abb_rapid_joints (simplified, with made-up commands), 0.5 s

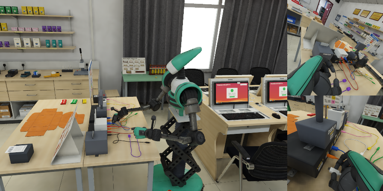R joints 31 5 -31 77 -28 -93 122, 579 -180 21, 46 0 -89, 3 -100 2, 3, tips 20 34 106, 18 58 108, 7 46 62, -11 43 55, -23 42 50. L joints -4 32 29 107 101 -84 12, 395 288 217, -14 -91 -40, -99 15 1, 10, tips 17 -29 106, 17 -65 108, 7 -44 74, -10 -40 66, -21 -39 59. Torso joints 299. Base. Camera 587 1536 934, -16 -92 -35, -99 16 3
T_ROB_R: MoveAbsJ [30.5,4.8,-31.4,77.2,-28.1,-93.3,122.3], v10, fine, tool0;
T_ROB_R: g_MoveTo 3.1;
T_ROB_R: Set_thumb [19.6,33.6,106.4];
T_ROB_R: Set_index [18.3,58.0,108.2];
T_ROB_R: Set_middle [6.6,45.6,62.0];
T_ROB_R: Set_ring [-10.7,43.4,55.1];
T_ROB_R: Set_little [-22.6,42.5,50.4];
T_ROB_L: MoveAbsJ [-3.8,32.0,29.5,107.4,100.9,-83.7,12.3], v10, fine, tool0;
T_ROB_L: g_MoveTo 9.7;
T_ROB_L: Set_thumb [17.3,-29.5,106.1];
T_ROB_L: Set_index [17.5,-64.7,108.0];
T_ROB_L: Set_middle [6.6,-43.7,74.2];
T_ROB_L: Set_ring [-9.7,-40.1,66.1];
T_ROB_L: Set_little [-21.2,-38.7,59.5];
Set_torso [299.1];
Set_base [0.0,0.0,0.0];

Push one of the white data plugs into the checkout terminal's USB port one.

T_ROB_R: MoveAbsJ [33.0,4.2,-32.9,72.6,-29.7,-90.0,122.4], v40, fine, tool0;
T_ROB_R: g_MoveTo 0.0;
T_ROB_R: Set_thumb [19.6,46.7,98.7];
T_ROB_R: Set_index [21.2,44.9,99.4];
T_ROB_R: Set_middle [6.7,45.5,62.0];
T_ROB_R: Set_ring [-10.8,43.5,54.7];
T_ROB_R: Set_little [-22.2,42.5,50.7];
T_ROB_L: MoveAbsJ [-3.8,32.0,29.5,107.5,100.9,-83.7,12.3], v10, fine, tool0;
T_ROB_L: g_MoveTo 10.2;
T_ROB_L: Set_thumb [16.5,-29.2,106.1];
T_ROB_L: Set_index [17.4,-64.5,108.0];
T_ROB_L: Set_middle [6.6,-43.9,73.6];
T_ROB_L: Set_ring [-9.8,-40.1,65.7];
T_ROB_L: Set_little [-20.6,-38.8,58.8];
